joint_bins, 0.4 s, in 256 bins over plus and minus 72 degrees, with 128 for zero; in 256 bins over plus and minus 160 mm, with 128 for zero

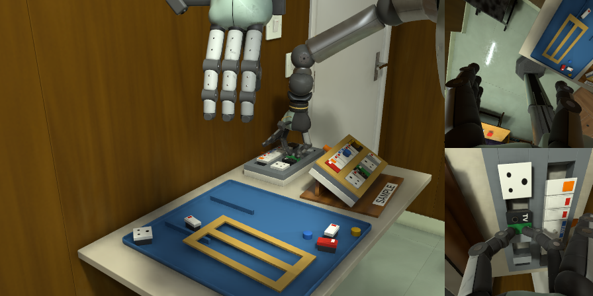R joints 72 76 -102 85 -57 -4 122, 441 -550 66, 6 -2 -100, 92 -39 7, 10, tips 0 -15 143, 23 100 131, 0 13 144, -23 100 131. L joints -26 137 49 124 -74 40 -110, 416 249 457, 0 0 -100, 0 -100 0, 126, tips 0 76 145, 23 -74 147, 0 -74 147, -23 -74 147. Torso joints 893. Base. Camera 279 813 598, 27 -90 -35, -96 -28 -2

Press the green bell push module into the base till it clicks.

131 131 130 133 122 127 129 90 128 118 130 128 128 128 128 139 129 128 128 128 129 127 128 129 128 128 128 255 128 128 128 128 128 128 128 128 128 128 128 128 128 128 128 128
